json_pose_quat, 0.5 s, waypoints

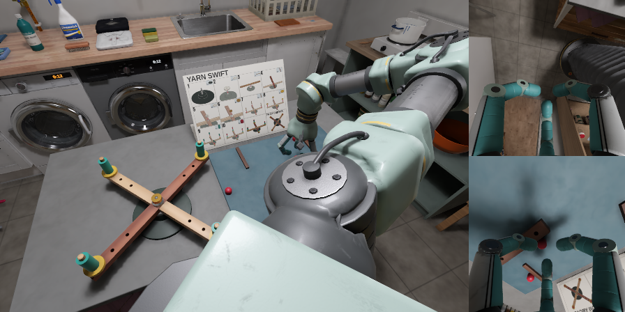R 142 -643 74, 0 0 -100, 95 -31 0, 34, tips 0 -25 133, 22 12 133, -22 13 133. L 381 318 295, 0 0 -100, 3 -100 0, 22, tips 0 19 133, 17 -10 133, -16 -9 133. Base. Head -61 47. Camera 62 -71 635, 33 -59 -73, -87 -49 0
{"right": {"position": [0.142, -0.643, 0.074], "rotation": [0.001, -0.808, -0.589, -0.002], "gripper": 0.034, "thumb": [0.000, -0.025, 0.133], "index": [0.022, 0.012, 0.133], "middle": [-0.022, 0.013, 0.133]}, "left": {"position": [0.381, 0.318, 0.295], "rotation": [0.000, 1.000, 0.013, -0.002], "gripper": 0.022, "thumb": [0.000, 0.019, 0.133], "index": [0.017, -0.010, 0.133], "middle": [-0.016, -0.009, 0.133]}, "base": [0.000, 0.000, 0.000], "head": [-1.057, 0.820]}

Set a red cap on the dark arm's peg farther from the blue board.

{"right": {"position": [0.126, -0.672, 0.059], "rotation": [0.001, -0.848, -0.530, 0.002], "thumb": [0.000, -0.024, 0.132]}, "left": {"index": [0.017, -0.009, 0.133], "middle": [-0.016, -0.010, 0.133]}}
